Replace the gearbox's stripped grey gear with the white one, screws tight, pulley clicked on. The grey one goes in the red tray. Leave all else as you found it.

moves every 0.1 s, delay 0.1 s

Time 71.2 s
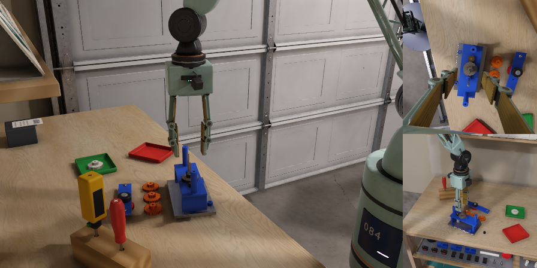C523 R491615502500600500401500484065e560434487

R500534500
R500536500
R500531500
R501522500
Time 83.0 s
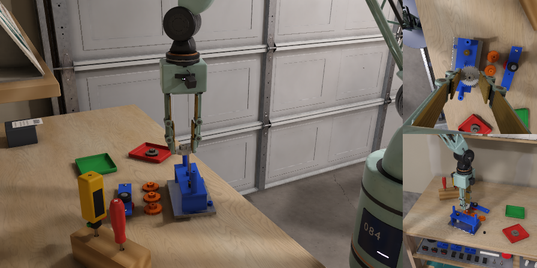C523 R488614504498600501401498484047e559435488

R504516498
R500512500
hold
hold
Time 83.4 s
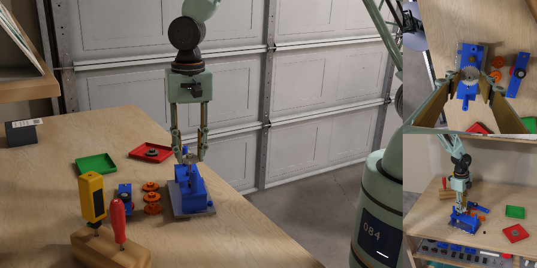C523 R491619502500600500401500484047e556437488

hold
R500503500
R500505500
R499506500
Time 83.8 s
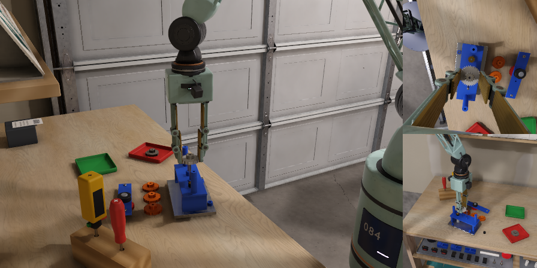C523 R492620502500600500401500484047e555437488

R500505500
R500503500
hold
hold
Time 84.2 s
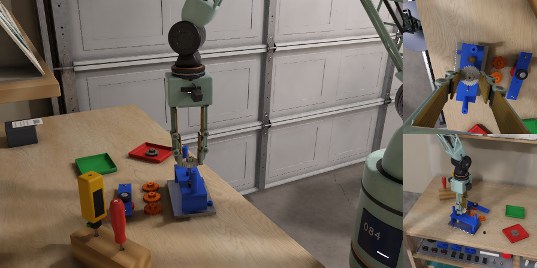C523 R491622502500600500401500484047e554438488

R500507500
R500516500
R499524500
R500527500
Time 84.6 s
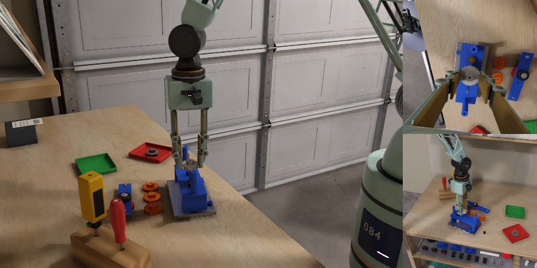C523 R491625502500600500401500484047e551440489

R500522500
R500513500500500500519
R500504500
hold
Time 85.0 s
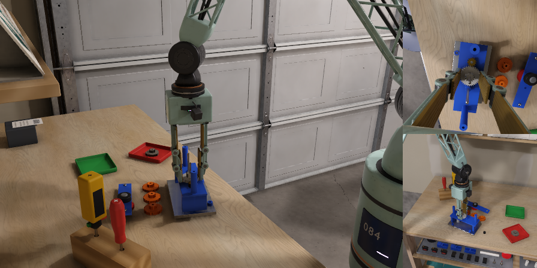C523 R491635502501600500401501484047e544445490

hold
hold
hold
hold
hold
